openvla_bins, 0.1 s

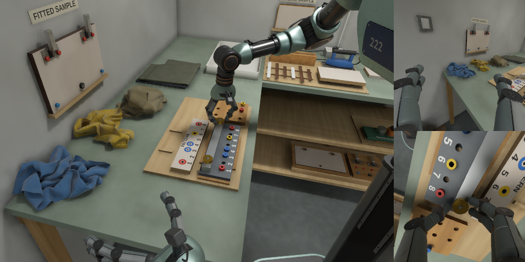R 90 -48 1005, -3 80 60, -97 13 -21, 33, tips 0 -26 146, 12 25 146, -12 25 147. L -110 156 463, -72 -38 59, 70 -37 61, 126, tips 0 75 145, 12 -74 147, -12 -74 147. Base. Camera 635, 3 -80 -60

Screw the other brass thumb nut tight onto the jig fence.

128 128 129 129 95 103 67 128 128 128 128 128 128 128 128 128 128 128 128 128 128 128 255 128 128 128 128 128 128 128 128 128 128 128 128
